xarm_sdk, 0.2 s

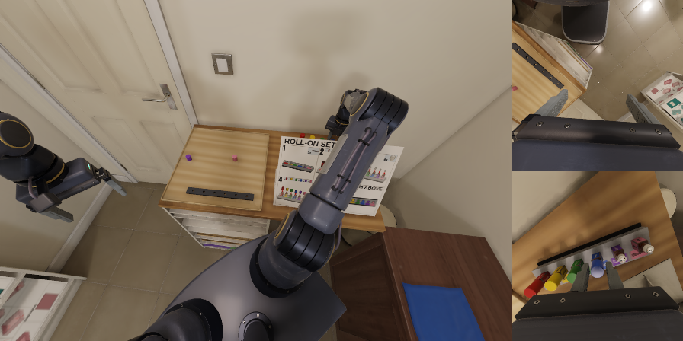R 323 -697 94, 0 0 -100, -94 -34 0, 30. L 413 166 324, 0 0 -100, 0 100 0, 110. Base. Head -35 55. Camera 31 -43 739, 47 -33 -82, -58 -82 0
right.set_servo_cartesian([322.8, -696.6, 94.1, 179.9, 0.2, -70.4])
right.set_gripper_position(233)
left.set_servo_cartesian([413.1, 166.0, 324.1, 179.9, -0.1, 180.0])
left.set_gripper_position(850)
base.move(0.0, 0.0, 0.0)
head.move(-35.2, 55.1)

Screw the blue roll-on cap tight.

right.set_servo_cartesian([323.7, -696.1, 93.9, 179.8, 0.3, -58.9])
right.set_gripper_position(1)
left.set_servo_cartesian([413.2, 166.1, 324.0, 180.0, -0.1, 180.0])
